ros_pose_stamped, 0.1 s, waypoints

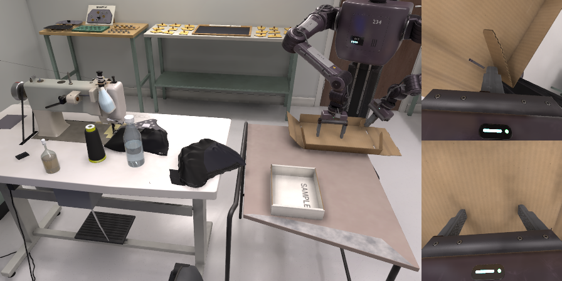R 399 -4 715, 0 0 -100, 44 -90 0, 100. L 225 126 734, 6 -39 -92, -56 -78 30, 0. Base. Camera 1809 280 1528, -69 -48 -54, -57 82 0
right_pose: {position: {x: 0.3987, y: -0.0037, z: 0.7148}, orientation: {x: -0.974, y: -0.227, z: 0.000, w: 0.000}}
right_gripper: {position: 0.1003}
left_pose: {position: {x: 0.2252, y: 0.1263, z: 0.7337}, orientation: {x: 0.938, y: -0.280, z: 0.087, w: 0.184}}
left_gripper: {position: 0.0000}
base: {forward: 0.0000, left: 0.0000, turn_left: 0.000}

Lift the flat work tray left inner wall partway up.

right_pose: {position: {x: 0.3981, y: -0.0037, z: 0.7057}, orientation: {x: -0.974, y: -0.228, z: 0.000, w: 0.004}}
left_pose: {position: {x: 0.2172, y: 0.2018, z: 0.7387}, orientation: {x: 0.893, y: -0.381, z: 0.164, w: 0.175}}
left_gripper: {position: 0.0004}
base: {forward: -0.0001, left: 0.0003, turn_left: 0.000}
